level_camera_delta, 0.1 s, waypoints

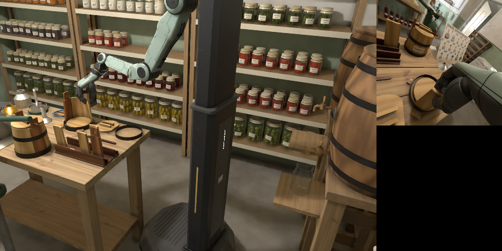R -575 683 1650, 0 100 0, -94 0 -34, 18, tips 20 38 149, 31 75 150, 8 74 150, -13 48 79. Base. Camera 837, 1 45 89, 100 -3 0

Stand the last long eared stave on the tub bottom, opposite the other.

R501480496501500499507t500497500i500503499m500503500r500500500 B500500500
